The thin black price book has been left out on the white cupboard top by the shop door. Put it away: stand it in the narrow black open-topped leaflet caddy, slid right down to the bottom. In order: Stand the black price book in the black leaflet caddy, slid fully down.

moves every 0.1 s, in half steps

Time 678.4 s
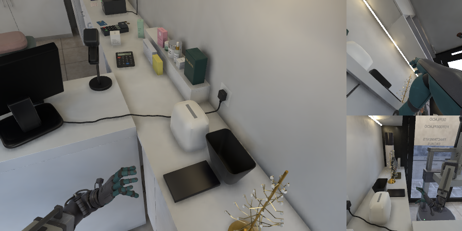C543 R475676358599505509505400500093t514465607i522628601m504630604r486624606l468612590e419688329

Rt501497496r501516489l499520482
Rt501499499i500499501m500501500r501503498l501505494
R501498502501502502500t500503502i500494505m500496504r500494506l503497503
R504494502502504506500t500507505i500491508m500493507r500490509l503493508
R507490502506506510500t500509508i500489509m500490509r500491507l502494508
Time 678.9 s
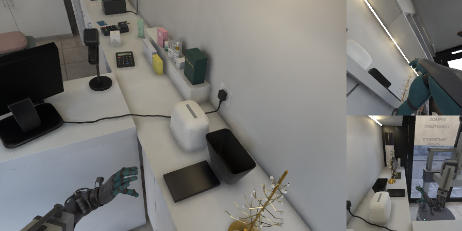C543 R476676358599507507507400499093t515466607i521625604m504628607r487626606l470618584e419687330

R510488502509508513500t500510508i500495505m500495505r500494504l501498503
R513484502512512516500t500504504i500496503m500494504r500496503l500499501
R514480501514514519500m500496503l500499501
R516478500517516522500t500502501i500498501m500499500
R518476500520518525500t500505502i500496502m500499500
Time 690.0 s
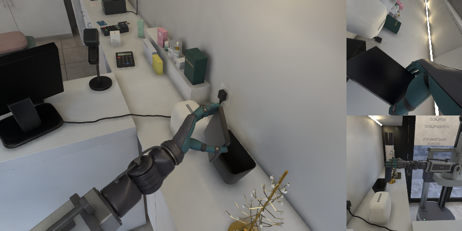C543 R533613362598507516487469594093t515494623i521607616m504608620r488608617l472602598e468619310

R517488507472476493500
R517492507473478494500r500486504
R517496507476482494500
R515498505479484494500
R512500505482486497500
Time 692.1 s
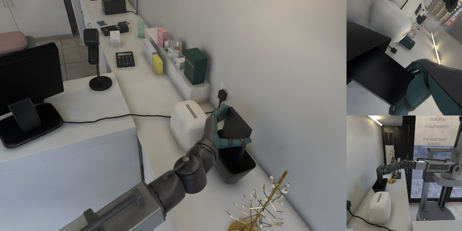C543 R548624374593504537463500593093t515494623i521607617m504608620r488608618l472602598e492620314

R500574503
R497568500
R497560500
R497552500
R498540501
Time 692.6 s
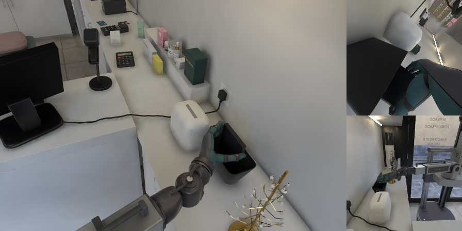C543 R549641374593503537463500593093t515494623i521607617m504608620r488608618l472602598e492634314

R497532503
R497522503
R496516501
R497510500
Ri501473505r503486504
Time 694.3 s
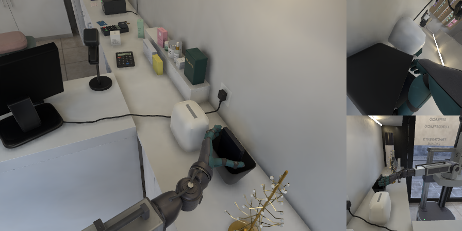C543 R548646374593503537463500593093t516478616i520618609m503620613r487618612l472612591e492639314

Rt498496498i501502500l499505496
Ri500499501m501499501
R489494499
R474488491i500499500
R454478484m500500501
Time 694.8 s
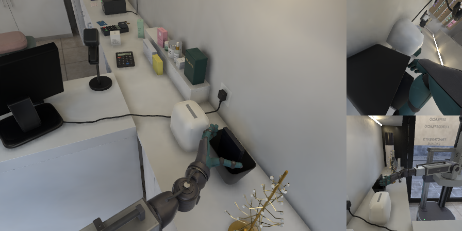C543 R546644373593503537463500593093t515476615i521618610m504619613r487619610l471615588e490638313

R439466479
R435456477
R440450478
R453454483
R464460489
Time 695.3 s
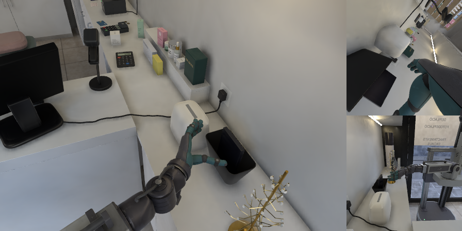C543 R531633367593503537463500593093t515476615i521618610m504620614r487619610l471615588e476629307

R476474494
hold
hold
hold
R498498501
R498498501
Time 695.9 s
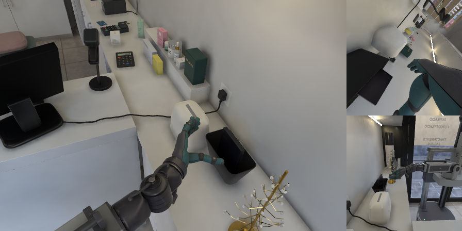C543 R529630366593503537463500593093t515476615i521618610m504620614r487619610l471615588e474627305

hold
hold
hold
hold
hold
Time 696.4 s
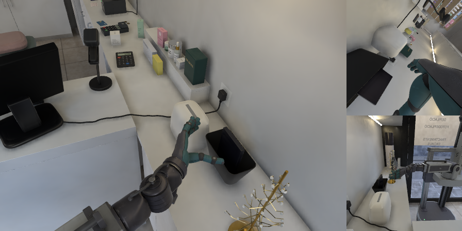C543 R529630366593503537463500593093t515476615i521618610m504620614r487619610l471615588e474627305

hold
hold
hold
hold
hold
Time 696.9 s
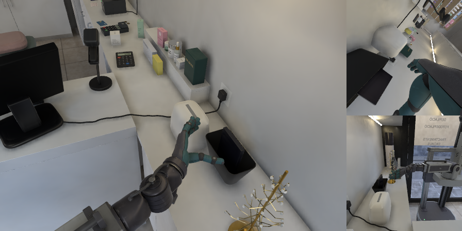C543 R529630366593503537463500593093t515476615i521618610m504620614r487619610l471615588e474627305

done
